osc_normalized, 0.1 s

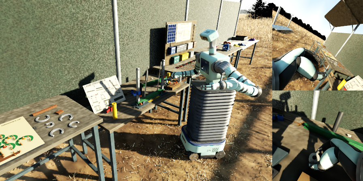R 416 -409 32, 40 37 -84, 68 -73 0, 16, tips 13 18 104, 13 58 105, 5 36 57. L 370 542 414, 83 -52 -19, -54 -84 -5, 33, tips 12 -16 104, 20 -62 106, 5 -62 105. Base. Camera 910 1609 883, -6 -91 -41, -100 7 -2

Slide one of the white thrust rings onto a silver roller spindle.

[0.003, 0.003, 0.088, 0.000, 0.000, 0.000, 0.96, 0.000, 0.000, 0.000, 0.000, 0.000, 0.000, 0.000, 0.000, 0.000, 0.000, 0.000, 0.000, 0.000, 0.000, 0.000, 0.17, 0.000, 0.000, 0.000, 0.000, 0.000, 0.000, 0.000, 0.000, 0.000, 0.000, 0.000, 0.000]
